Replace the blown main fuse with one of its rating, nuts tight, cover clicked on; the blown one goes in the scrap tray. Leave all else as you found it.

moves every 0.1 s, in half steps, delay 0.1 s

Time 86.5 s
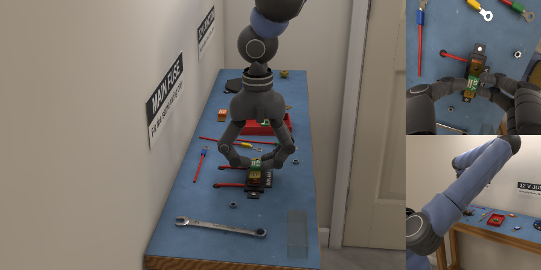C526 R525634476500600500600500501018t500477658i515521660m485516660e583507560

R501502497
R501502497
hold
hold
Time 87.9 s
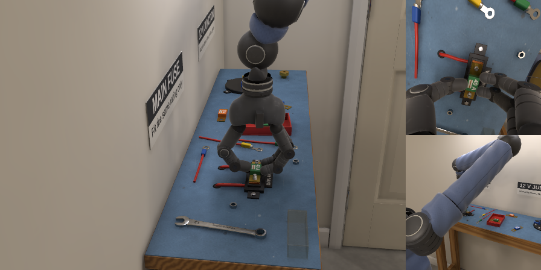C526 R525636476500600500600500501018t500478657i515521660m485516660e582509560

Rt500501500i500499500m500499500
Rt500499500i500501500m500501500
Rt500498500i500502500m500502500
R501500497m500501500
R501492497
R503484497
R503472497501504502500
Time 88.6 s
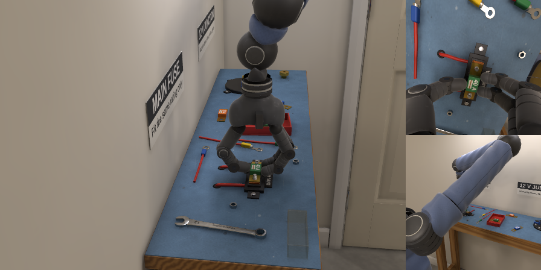C526 R525637476500600500600500501022t500476657i515523660m485518660e582509560

R499462492501508502500t500501500i500499500m500504500
R490464476500518500500t500501501
R478474459502526499500
R472488446502532499500e471506448
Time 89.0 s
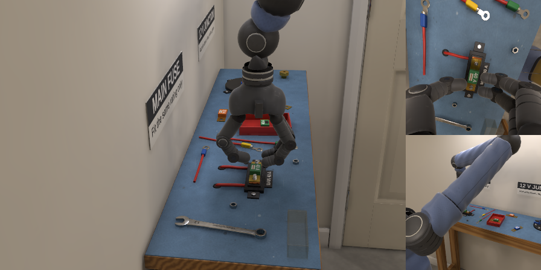C526 R524630474499600500600501494022t500476658i515522660m485520660e583507559

R470494438500536500500e468512445
R469498436500536500500e466518446
R469498436500536500500e466522446
R470502438500534500500e468522445
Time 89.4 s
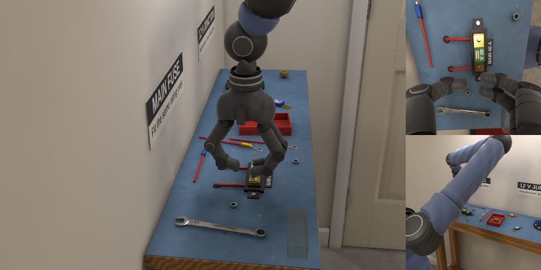C526 R517629462500600500595500469023t500477658i515522660m485522661e576508547

R473506441500532500500
R480514456501528502500
R489518472501520502500
R496516487499512503500
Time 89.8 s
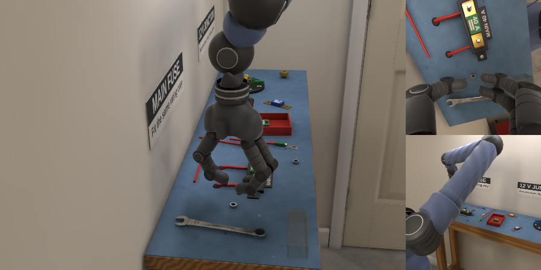C526 R511630451500600501585500447023t500477658i515522660m485522661e570512536

R500510494498508501500
hold
hold
hold
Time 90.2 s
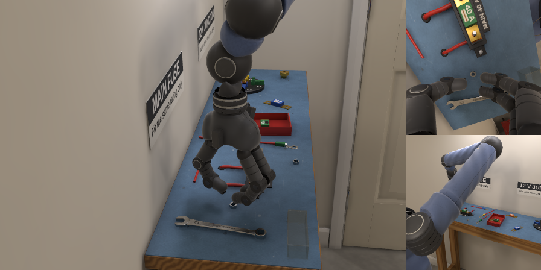C526 R510633449500600500581500441023t500477658i515522660m485522661e568515536

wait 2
R501506497
R501514497
R501524497
R501528497
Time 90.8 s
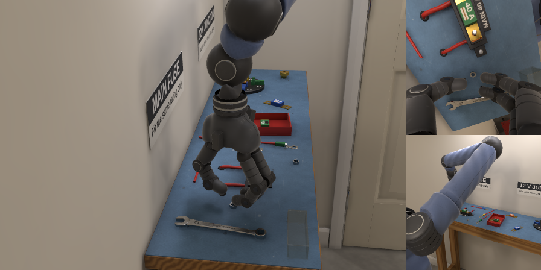C526 R510635449500600500581500442023t500477658i515522660m485522661e568516536

R501524497
R501516497
R501508497
R501504497
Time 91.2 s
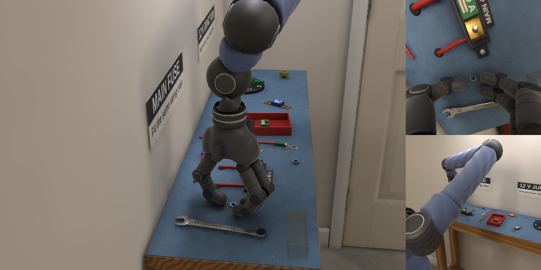C526 R510640449500600500581500442023t500477658i515522660m485522661e566520536

hold
R502500499
hold
hold
hold
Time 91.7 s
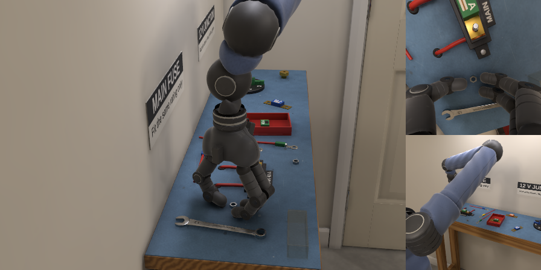C526 R510641449500600500581500442022t500477658i515522660m485522660e566520536

hold
Rt500504500i500496500m500496500
Rt500505500i500495500m500495500
Ri500495500m500495500
Rt500503500i500495500m500495500
Rt500503500i500495500m500495500
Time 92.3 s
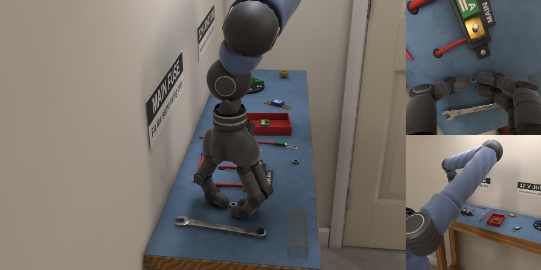C526 R510641449500600500581500442013t500481658i515517660m485517660e566520536

Ri500495500m500495500
Rt500503500i500495500m500495500
Rt500504500i500495500m500495500
Rt500499500i500500499m500495500
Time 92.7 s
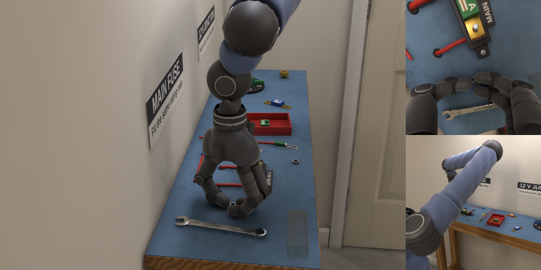C526 R510641449500600500581500442005t500484659i515512660m485511660e566520536

Rt500500499i500499499m500500499
Rt500502498i500497498m500500499
hold
R501498497t500503499m500499499
R501494497
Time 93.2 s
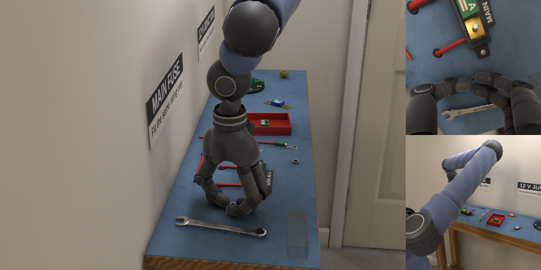C526 R510641449500600500581500442004t500484658i515512660m485509659e566520536

R501488497i500496499
R501480497
R504470501e507482496
R509458508503502501500
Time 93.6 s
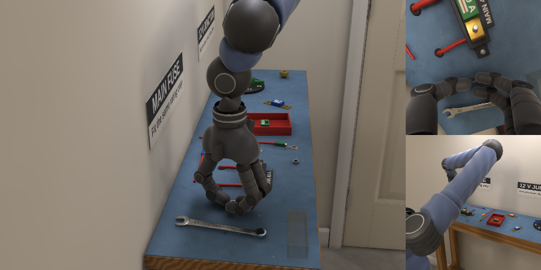C526 R510639449500600500581500442004t500484658i515512660m485509659e567519536

R515450520501504502500
R527456540500506500500
R537466556499506498500
R539478557499506498500
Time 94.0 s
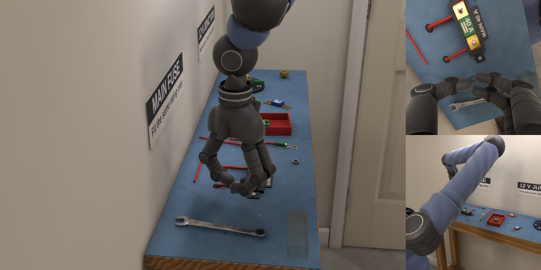C526 R513630454499600500580501440004t500484658i515512661m485508659e571513541

R537488549e525492551
R528494535502504499500
R518494524
R511496513
